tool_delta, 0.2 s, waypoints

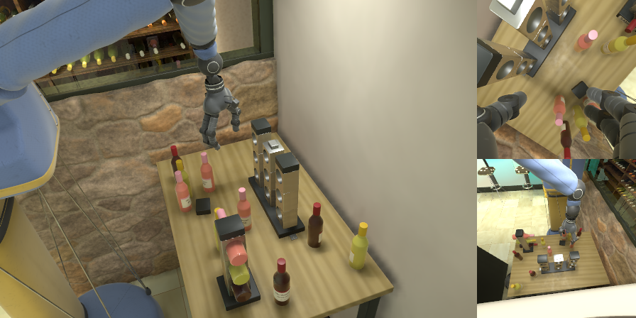R -103 699 1043, 6 100 0, -65 4 -76, 91, tips 0 -58 177, 15 56 178, -15 56 178. Base. Camera 1010, -5 61 79, 100 8 0

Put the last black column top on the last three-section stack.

R490541534499499485501t500500500i500500500m500500500 B500500500
